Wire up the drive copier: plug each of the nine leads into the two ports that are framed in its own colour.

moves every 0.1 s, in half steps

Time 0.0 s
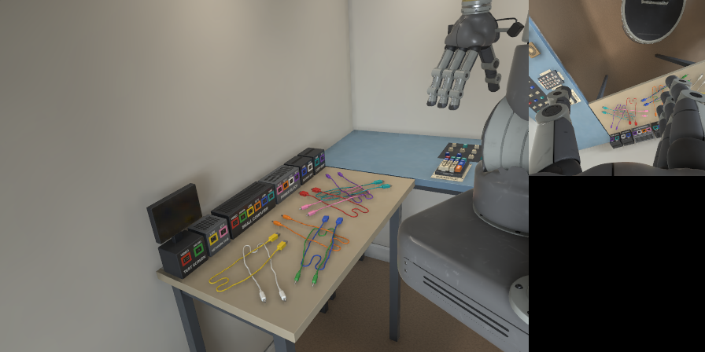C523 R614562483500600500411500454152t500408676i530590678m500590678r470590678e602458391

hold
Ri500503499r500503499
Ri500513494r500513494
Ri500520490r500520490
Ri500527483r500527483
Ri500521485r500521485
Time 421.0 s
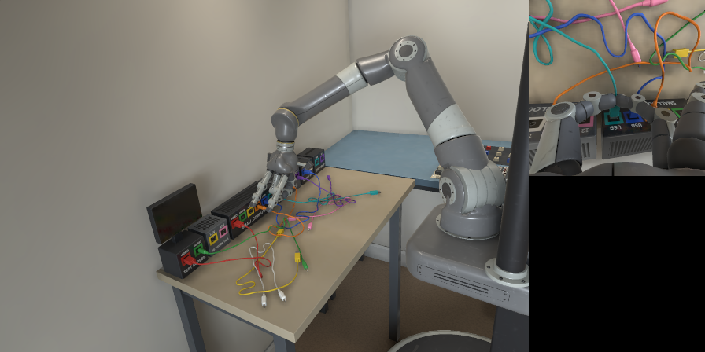C523 R494652545482598490446481418000t500487658i530625657m500506661r470627655e594546529

R495502503
hold
R493498505
hold
hold
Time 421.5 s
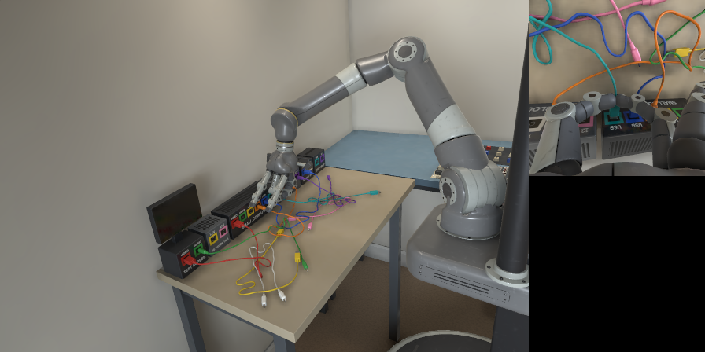C523 R494652546482598489446481418000t500487658i530625657m500506661r470627655e594547529

hold
hold
R495500503505498497500
R495500503509498495500
R493500502511500493500
R492498504511500493500
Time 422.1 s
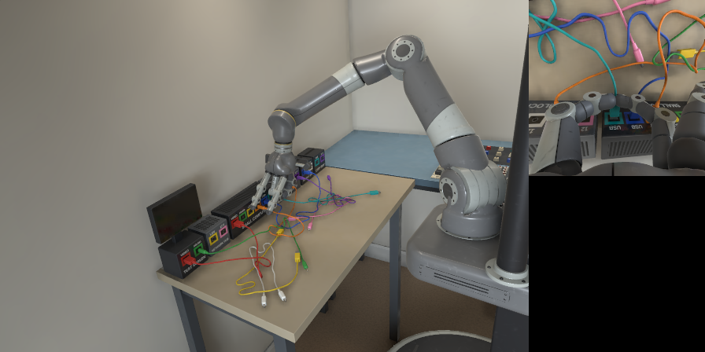C523 R494652546486599495445489417000t500487658i530625657m500506661r470627655e591545527

R492496504508500496500
R492496504503500500500
R495498503491498505500e514516521
R495498506481498511500
R497498507479500514500
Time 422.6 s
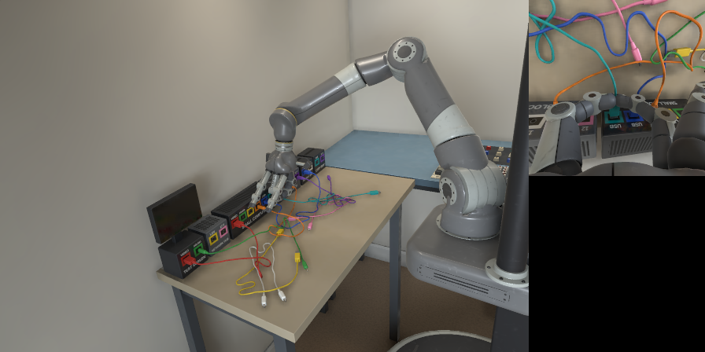C523 R493651546482598489446481418000t500487658i530625657m500506661r470627655e593547529

R493500505482500513500
R493502505
R495506506
R493504502508500496500
R493502502515500491500
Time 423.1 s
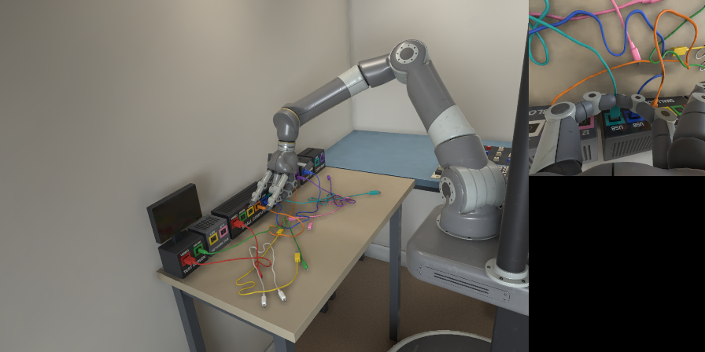C523 R493652546480597486446478419000t500487658i530625657m500506661r470627655e596549532

R492498501515500491500
R490496502509500495500
R493496505501498498500
R493496505496498502500
R494498508
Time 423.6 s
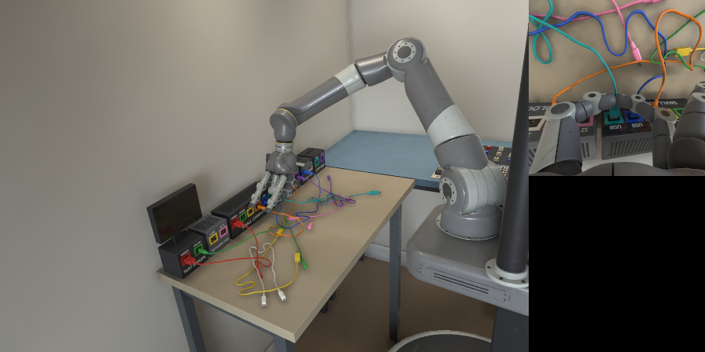C523 R493652546483598489446482418000t500487658i530625657m500506661r470627655e593547529

R495498506499500502500
hold
hold
R492500504
hold
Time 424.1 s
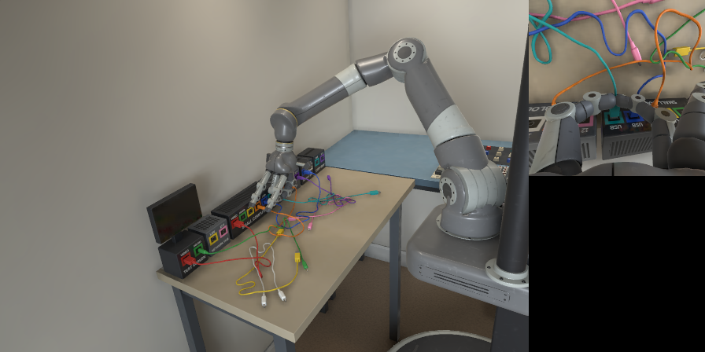C523 R493652546482598489446481418000t500487658i530625657m500506661r470627655e593547530

R493498505
hold
hold
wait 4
R491498505
R489498507
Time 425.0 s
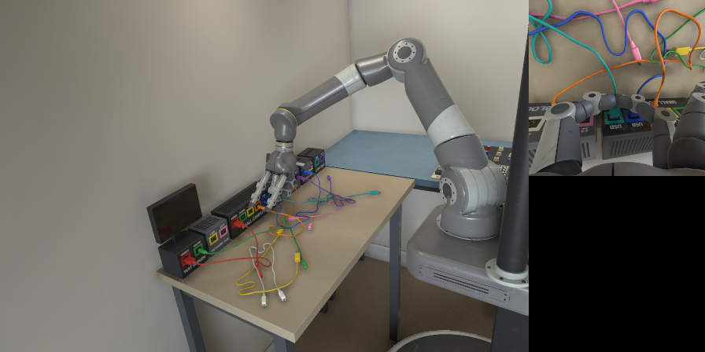C523 R493652546482598489446481418000t500487658i530625656m500506661r470627655e593547530

R489500507
R488500508
R488500508
R487498510
R487498510
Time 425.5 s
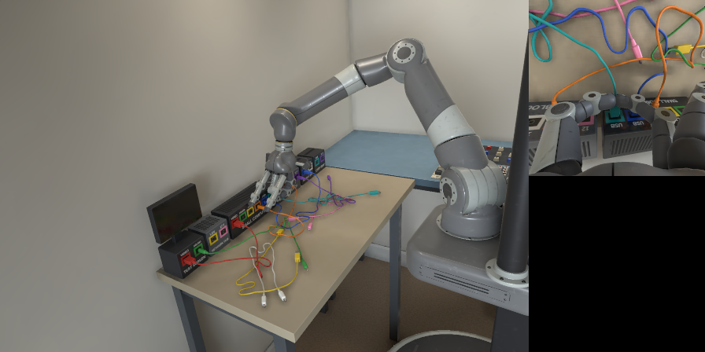C523 R492652547482598489446481418000t500487658i530625656m500506661r470627655e593548530

R488498508
R488498506
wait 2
R489502507
R491502508
hold
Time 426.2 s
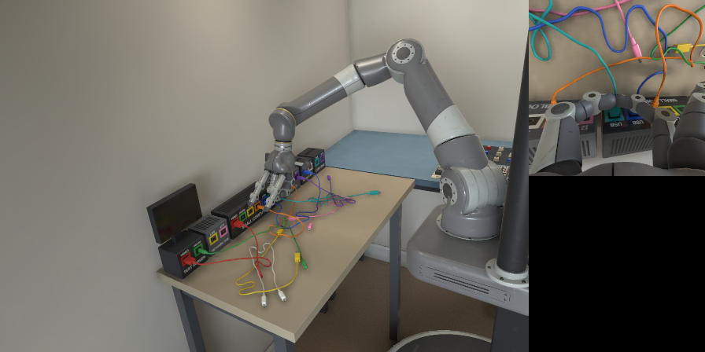C523 R492652547482598489446481418000t500487658i530625656m500506661r470627655e592548530

R489500507
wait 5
R495500503t500495500i500500499m500511499r500498502
R500498500t500487500m500520498
R500498500t500485500m500522498
R501496498t500488500i500504496m500511500
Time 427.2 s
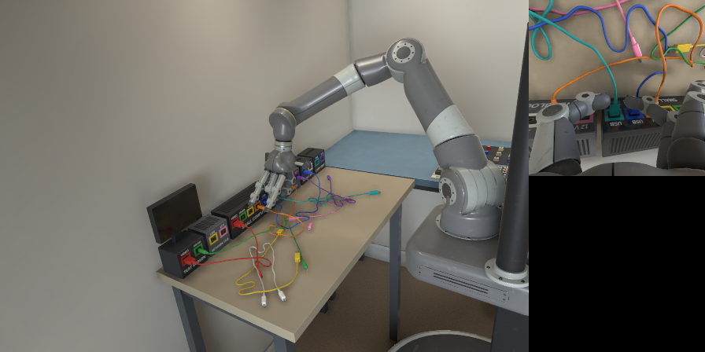C523 R492651547482598489446481418026t500475658i530621660m500525659r470625657e593547530

R504486498t500497500i500505496m500501501
R505474497t500501500m500496501
R505464497t500503500i500503497
R506458499
R511464509501500498500
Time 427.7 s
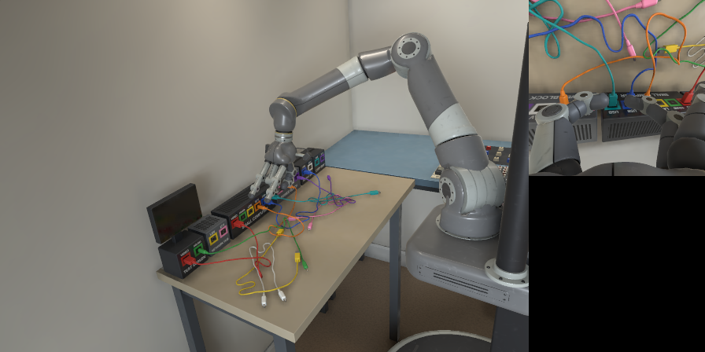C523 R494643546482598490446481418023t500475658i530625657m500522660r470625657e595544527

R519476518502500494500
R532490534503500490500
R548498549506500487500e506500502
R563498566508500481500e505502504
R575498579509500476500
